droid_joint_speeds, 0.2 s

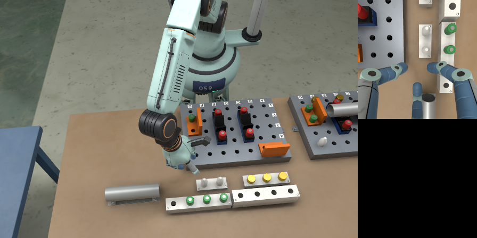R joints 23 35 87 23 61 -5, 503 -143 133, -1 32 -95, 85 -49 -17, 39, tips 0 -28 146, 24 14 146, -24 14 147. Torso joints 282. Base. Camera 921 -195 961, -59 4 -81, 10 99 -3

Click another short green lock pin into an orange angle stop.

[-0.09, 0.63, -0.96, -0.03, 0.29, 0.16, 0.72, 0.000, 0.000, 0.000, 0.000, 0.000, 0.000, 0.000, 0.000, 0.000, 0.000, 0.000, 0.000, 0.00]
